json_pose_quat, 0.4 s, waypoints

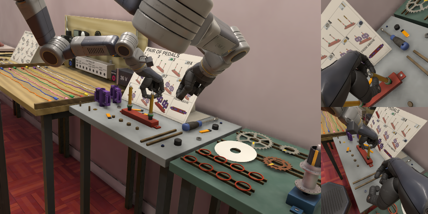R 354 -280 179, -31 36 -88, 76 65 0, 11, tips 18 29 106, 18 65 108, 7 43 74, -10 40 66, -21 39 60. L 462 -73 105, 4 3 -100, -98 17 -3, 3, tips 18 -34 106, 19 -58 108, 6 -45 63, -10 -43 56, -22 -42 51. Base. Camera -260 -757 390, 72 63 -30, 68 -73 9
{"right": {"position": [0.354, -0.280, 0.179], "rotation": [0.220, -0.407, -0.881, -0.102], "gripper": 0.011, "thumb": [0.018, 0.029, 0.106], "index": [0.018, 0.065, 0.108], "middle": [0.007, 0.043, 0.074], "ring": [-0.010, 0.040, 0.066], "little": [-0.021, 0.039, 0.060]}, "left": {"position": [0.462, -0.073, 0.105], "rotation": [0.026, -0.644, 0.765, -0.001], "gripper": 0.003, "thumb": [0.018, -0.034, 0.106], "index": [0.019, -0.058, 0.108], "middle": [0.006, -0.045, 0.063], "ring": [-0.010, -0.043, 0.056], "little": [-0.022, -0.042, 0.051]}, "base": [0.000, 0.000, 0.000]}

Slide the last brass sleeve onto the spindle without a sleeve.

{"right": {"position": [0.355, -0.280, 0.178], "thumb": [0.018, 0.029, 0.107], "index": [0.017, 0.066, 0.108], "middle": [0.007, 0.044, 0.074], "ring": [-0.010, 0.041, 0.066]}, "left": {"position": [0.462, -0.074, 0.097], "rotation": [0.023, -0.643, 0.765, 0.005], "gripper": 0.000, "thumb": [0.019, -0.049, 0.098], "index": [0.022, -0.043, 0.098], "little": [-0.022, -0.042, 0.052]}}
